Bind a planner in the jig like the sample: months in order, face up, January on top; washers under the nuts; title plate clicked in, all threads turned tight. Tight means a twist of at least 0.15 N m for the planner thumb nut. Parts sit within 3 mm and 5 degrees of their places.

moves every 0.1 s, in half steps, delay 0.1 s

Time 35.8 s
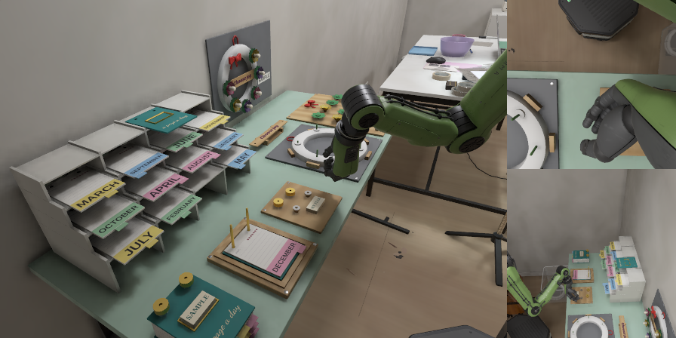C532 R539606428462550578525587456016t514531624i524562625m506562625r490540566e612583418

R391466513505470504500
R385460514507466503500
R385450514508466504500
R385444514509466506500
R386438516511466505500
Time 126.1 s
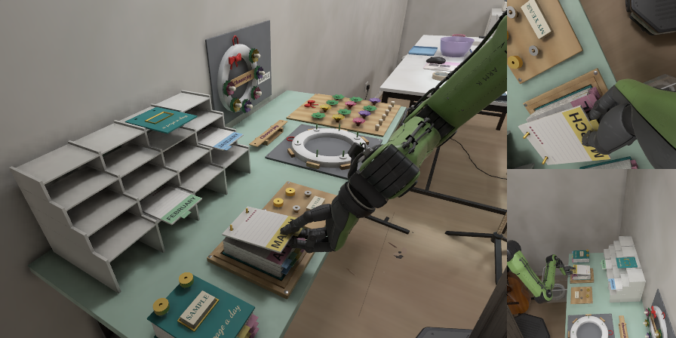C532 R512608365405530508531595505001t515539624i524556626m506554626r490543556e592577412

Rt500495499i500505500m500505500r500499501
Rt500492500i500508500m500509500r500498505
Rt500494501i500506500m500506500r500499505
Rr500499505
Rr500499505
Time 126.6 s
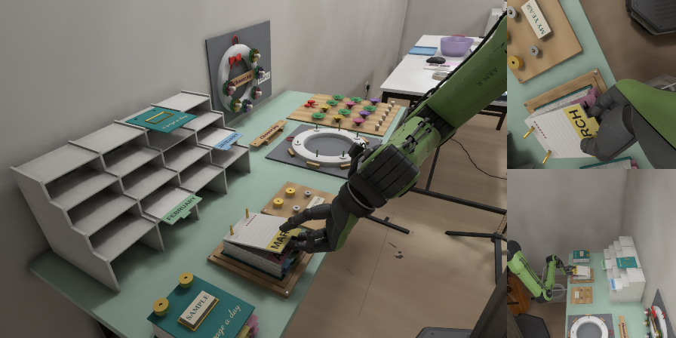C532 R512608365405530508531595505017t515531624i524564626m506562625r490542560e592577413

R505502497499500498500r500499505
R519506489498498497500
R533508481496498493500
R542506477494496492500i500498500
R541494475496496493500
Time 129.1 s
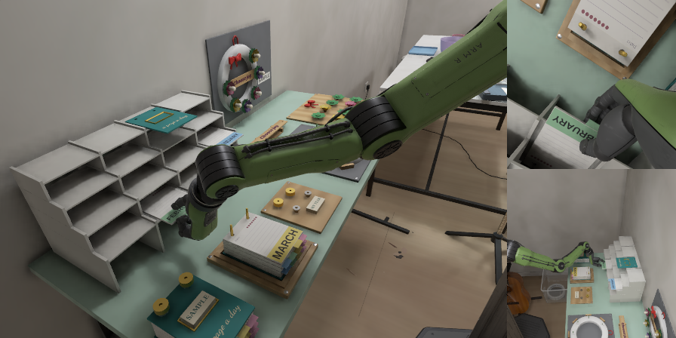C532 R455608382423533554528594482016t515531624i524562626m507562625r490540566e551563381

Rt500502500i500497500m500498500
Rt500505500i500494500m500495500
Ri500494500m500495500
Rt500505500i500494500m500494500
Rt500505500i500494500m500494500
Ri500494500m500494500
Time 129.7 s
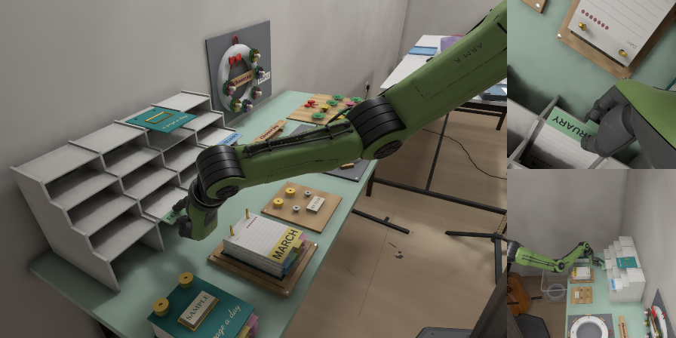C532 R455608382422533554528594482003t515537625i524555626m507555626r490540566e551563381

Rt500504499i499496499m500496499
Rt503527487i496485493m499488492r500501498
Rt507547469i493476486m497479485r500500497
Rt511554455i492470480m496473479
Rt510552457r500500497
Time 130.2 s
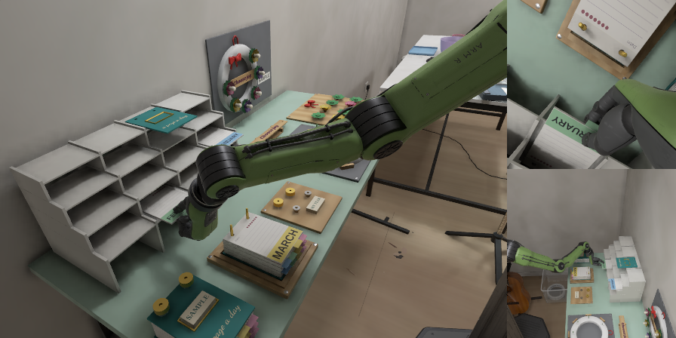C532 R455608382422533554528594482000t515541623i524553626m507553625r490540563e551563381

R505482497502500499500t510551458i491468480m496472479r500500497
R512454492503500498500
R528452481503500498500r500501497
R547470473
R563486465
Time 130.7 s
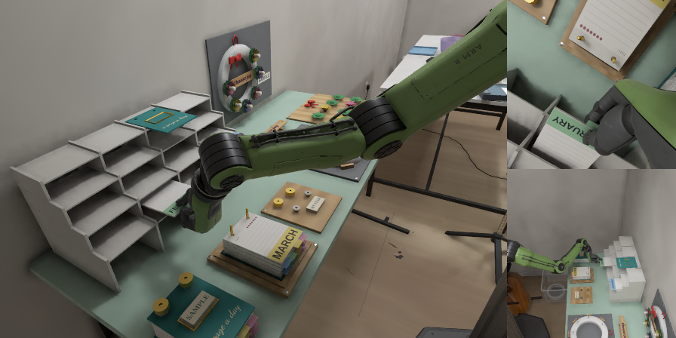C532 R463599377423533554529594484000t515541623i524553626m506553625r490541559e553565383

R572492459497502499500r500501497
R588488451494502499500
R606476446492500498500
R622476452490500499500
R631484466490500499500
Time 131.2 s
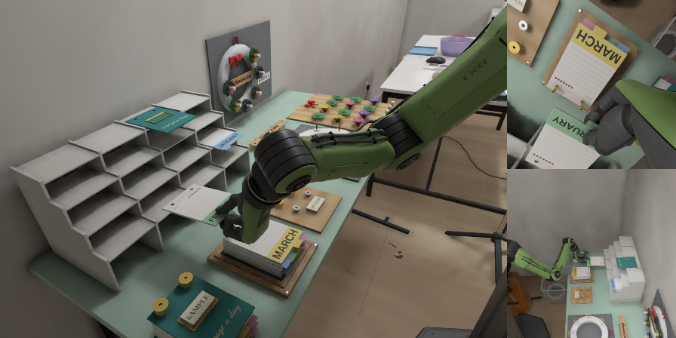C532 R488595364423537552530593478000t515541623i524553626m506553625r490542556e566575387

R619492481490500499500
R595494492491502501500
R560496496494502499500
R523500499
hold
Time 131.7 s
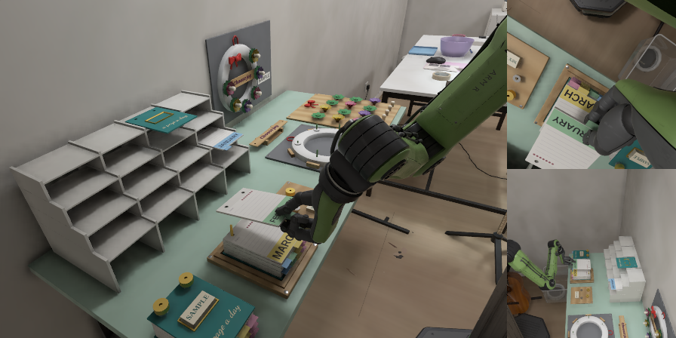C532 R509594361423540550530591472000t515541623i524553626m506553625r490542556e577580391

hold
hold
R500498500
hold
R499498498
hold
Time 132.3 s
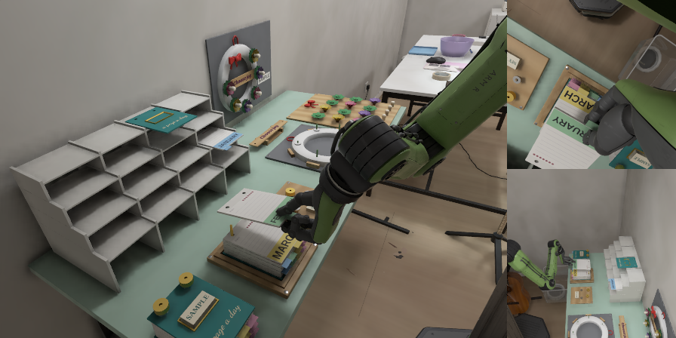C532 R509594361423540550530591472000t515541623i524553626m506553625r490542556e577580391

hold
R503520501503500493500
R504540502506502487500
R503538501504502488500
R500528500503500493500
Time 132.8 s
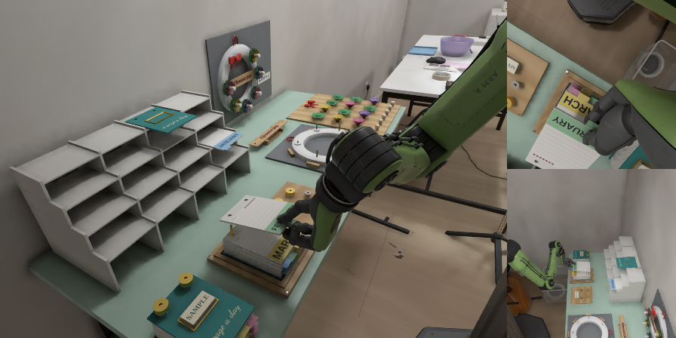C532 R510600361427544552536590474000t515541623i524553626m506553625r490542556e578581389

R500520500
R503520501501500497500
R502524499
R499528498499500498500
R500518500
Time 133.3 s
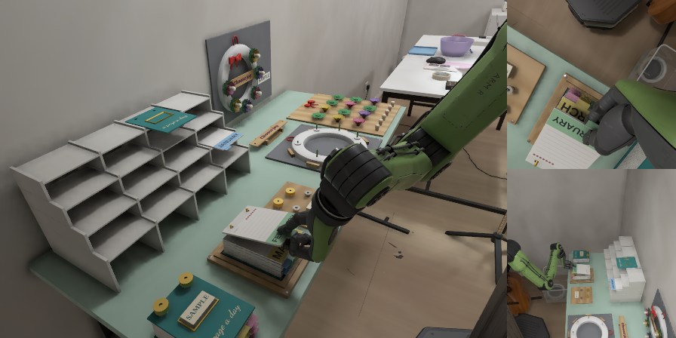C532 R509608361428547552539588474000t515541623i524553626m506553625r490542556e580582389

R500506500t510550459i491467479m497471479r500501500
hold
hold
Rt507542473i493475486m498477485
Rt502516494i498491497m499492496
Rt500499500i500501500m500501500
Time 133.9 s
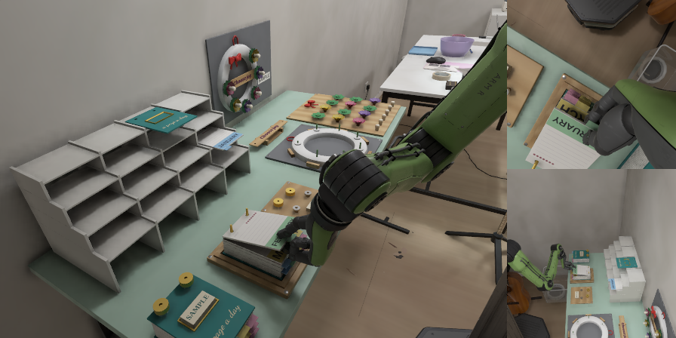C532 R509608361428547551539588474000t515541623i524553626m506553625r490543556e580582389

Rt500498500i500502500m500502500
Rt500498499i500504499m500503499
Rt500497499i500504499m500504499
Rt500493500i500509499m500507500r500498504
Rt500494501i500506500r500499505
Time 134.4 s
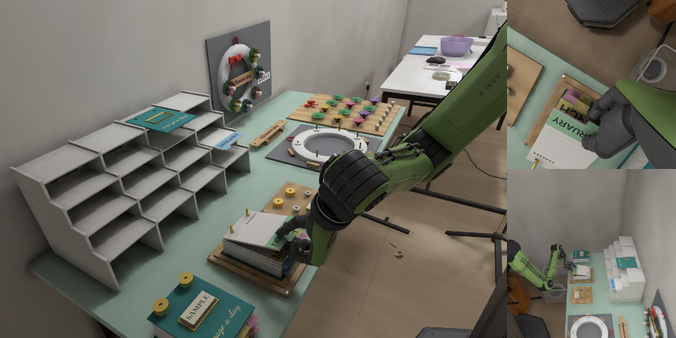C532 R509608362428547551539588474008t515535623i524559625m506559625r490543557e580582389

Rt500496501r500499505
Rr500499506
R503500498
R513504491498498497500r500499504
R528508484497498495500
